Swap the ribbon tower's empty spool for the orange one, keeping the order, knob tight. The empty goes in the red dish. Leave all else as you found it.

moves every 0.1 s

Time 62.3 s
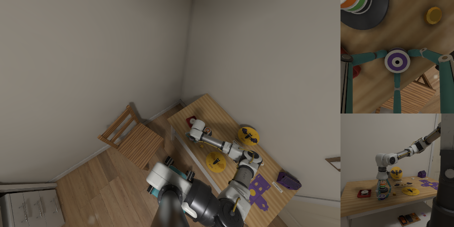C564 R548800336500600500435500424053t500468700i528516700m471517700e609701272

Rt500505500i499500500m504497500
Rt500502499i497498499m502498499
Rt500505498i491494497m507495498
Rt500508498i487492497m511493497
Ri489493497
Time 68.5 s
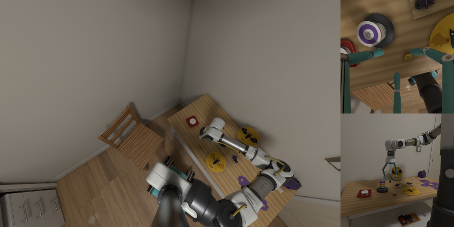C564 R571775326500600501481501402067t500460699i535520700m466520699e628681257

R484538465499477500500
R489537478500477500500
R493529488500478500500
R497517496500485500500
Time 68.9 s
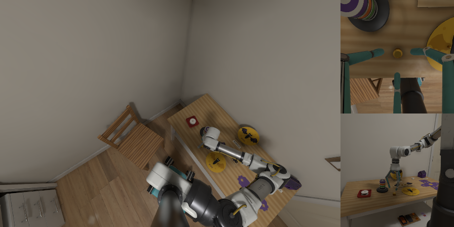C564 R567787316500600500510500400067t500460699i534520700m466520699e627687254

hold
R499501500
hold
hold
R499508500t500505500i495497500m505497500
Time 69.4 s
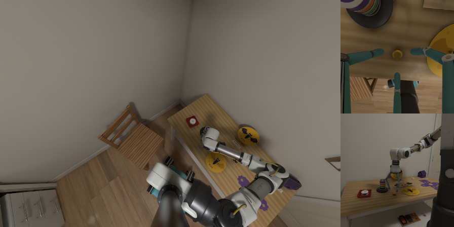C564 R567790316500600500516500401067t500460699i534520700m466520699e627687254

R499517500t500511500i490494500m510495500
R499523500t500512500i490494500m510494500
R499522500t500512500i489494500m510494500
R498518499t500512500i489494500m510494500
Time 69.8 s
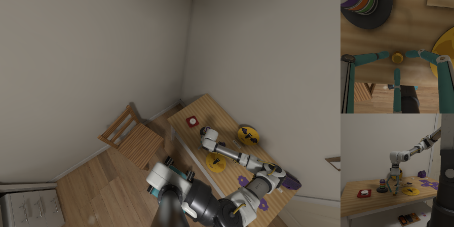C564 R567797316500600500516500401040t500474699i523513700m477513699e625691254

R499512500t500502499i497498499m503498499
R499506500t500507498i491495497m509495497
Rt500503500i497498500m503498500
Rt500502500i496498499m504498499
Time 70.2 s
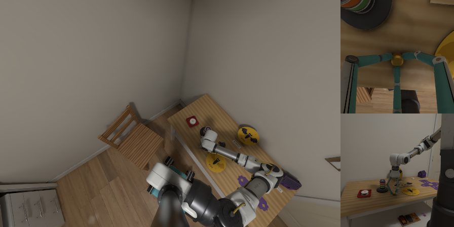C564 R567800316500600500516500401025t500481699i516509699m483510699e625693254

Rt500506498i489494497m510494497
Rt500511496i484491494m516491494
hold
hold
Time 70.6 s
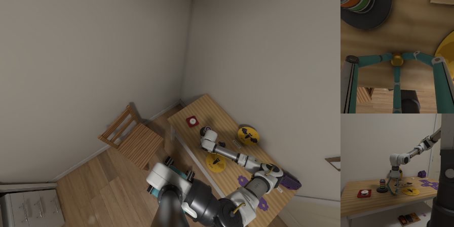C564 R567800316500600500516500401022t500482698i515509699m484508698e625693254

R499488500500497500500
R499475500500494500500
R499458502500492500500
R500446504500491500500
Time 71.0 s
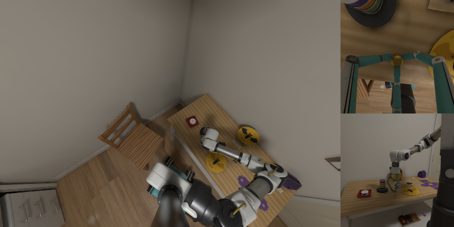C564 R567791316500600500523500403022t500482698i515509699m484509698e626689254

R504440512500491500500
R509442523500491500500
R514454538500491500500
R518468550499491500500
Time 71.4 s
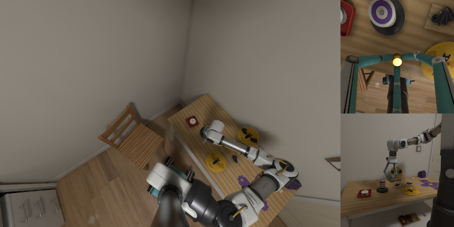C564 R571772326499600500534501406022t500483698i515509699m484509698e629677258

R521482556499491499500
R522490557500491499500e486487530
R517500546500491500500
R512505532501492500500
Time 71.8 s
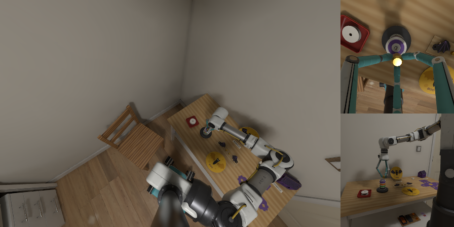C564 R579770344500600499544499410022t500483698i515509699m484509698e625672268

R505507516501494500500
R502503506
hold
hold
Ri485491494m515493495
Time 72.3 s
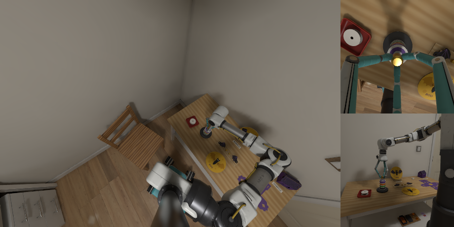C564 R580771347500600500548500412022t500483698i515509699m484509698e623673270

hold
R499501498
R499503497
R498505497
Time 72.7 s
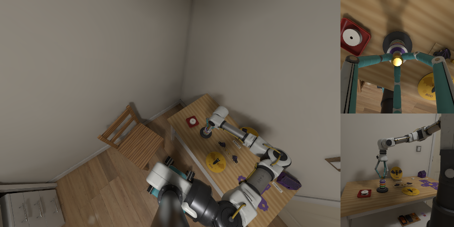C564 R580772347500600500548500412022t500483698i515508699m485509698e623673270

R498505498
R498506499
R499506500
R499499500
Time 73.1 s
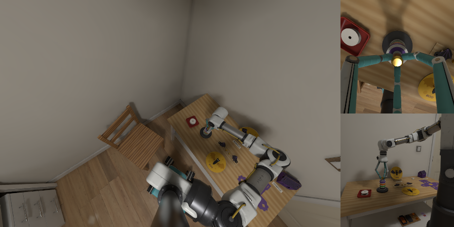C564 R580773347500600500548500412022t500483698i514508698m485509698e623674270

hold
hold
hold
hold
hold
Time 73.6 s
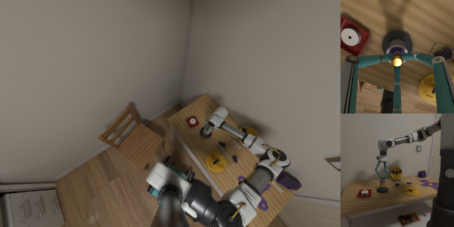C564 R580773347500600500548500412022t500483698i515508698m485509698e623674270

hold
hold
hold
R498500500
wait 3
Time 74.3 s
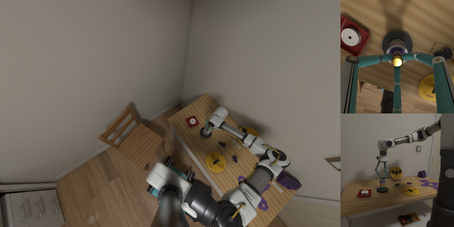C564 R580773347500600500548500412022t500483698i515509698m485509698e623674270

Rt500509498i485492495m515491495
R499498500
hold
hold
R498497499
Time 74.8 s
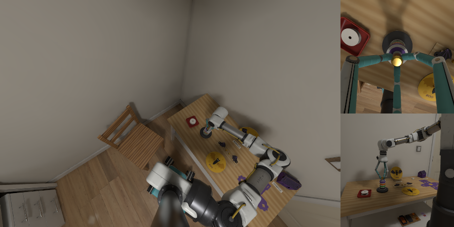C564 R580773347500600500548500412022t500482698i514509698m485508698e623674270

hold
hold
R498499499
R498500499
R499501499
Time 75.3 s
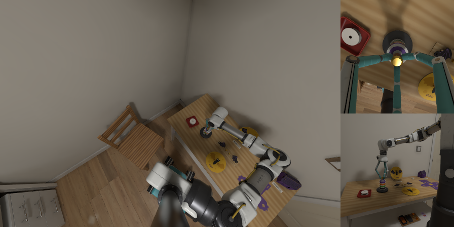C564 R580773346500600500548500412022t500482698i514509698m485508699e623674269

R499501500
R499501500
hold
hold
R499500500
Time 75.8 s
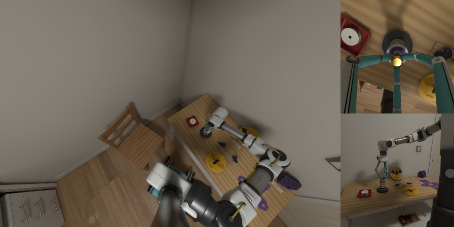C564 R580773346500600500548500412022t500482698i514509698m485508698e623674270

R499499502
Ri486491495m516493494
R499498501
R499497501
